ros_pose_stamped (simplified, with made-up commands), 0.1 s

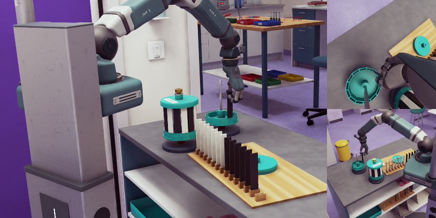R 692 -20 159, 20 57 -80, -26 -75 -60, 0, tips 17 46 122, 22 55 98, 4 58 103. Base. Camera -899 -1119 628, 71 65 -25, 66 -75 -6
pose: {position: {x: 0.6923, y: -0.0198, z: 0.1588}, orientation: {x: -0.935, y: 0.158, z: -0.052, w: 0.313}}
gripper: {position: 0.0000}
thumb: {thumb_x: 0.0169, thumb_y: 0.0459, thumb_z: 0.1219}
index: {index_x: 0.0221, index_y: 0.0554, index_z: 0.0979}
middle: {middle_x: 0.0044, middle_y: 0.0581, middle_z: 0.1030}
base: {forward: 0.0000, left: 0.0000, turn_left: 0.000}

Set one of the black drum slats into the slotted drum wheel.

pose: {position: {x: 0.6820, y: -0.0137, z: 0.1597}, orientation: {x: -0.911, y: 0.263, z: -0.087, w: 0.305}}
thumb: {thumb_x: 0.0177, thumb_y: 0.0525, thumb_z: 0.1196}
index: {index_x: 0.0219, index_y: 0.0541, index_z: 0.0979}
middle: {middle_x: 0.0045, middle_y: 0.0570, middle_z: 0.1035}
base: {forward: -0.0001, left: 0.0000, turn_left: 0.000}
